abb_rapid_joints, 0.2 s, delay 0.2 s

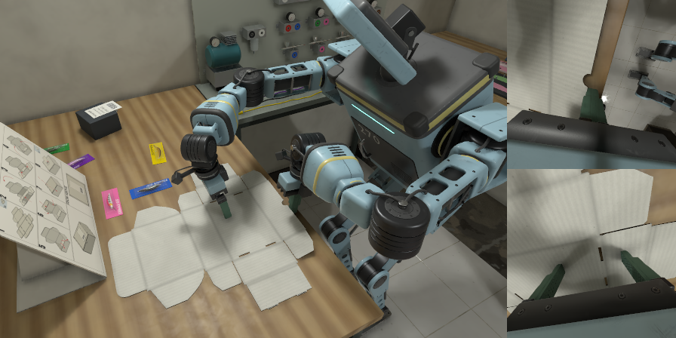R joints 122 13 -96 59 102 -93 46, 598 -98 836, -20 0 -98, -1 -100 0, 104. L joints 121 18 -94 115 79 -87 6, 420 19 834, 14 0 -99, -99 2 -14, 0. Torso joints 336. Base. Camera 826 596 1550, -34 -69 -63, -90 44 -1
T_ROB_R: MoveAbsJ [121.9,13.1,-96.1,59.2,101.6,-92.7,46.3], vmax, fine, tool0;
T_ROB_R: g_MoveTo 103.8;
T_ROB_L: MoveAbsJ [121.0,18.0,-94.2,115.0,79.4,-87.5,6.3], vmax, fine, tool0;
T_ROB_L: g_MoveTo 0.0;
Set_torso [335.9];
Set_base [0.0,0.0,0.0];

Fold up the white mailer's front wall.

T_ROB_R: MoveAbsJ [120.4,12.6,-96.6,58.1,101.3,-91.8,44.6], vmax, fine, tool0;
T_ROB_R: g_MoveTo 104.0;
T_ROB_L: MoveAbsJ [123.4,17.7,-95.4,119.6,71.5,-88.7,11.6], vmax, fine, tool0;
T_ROB_L: g_MoveTo 0.1;
Set_base [0.0,0.1,0.0];
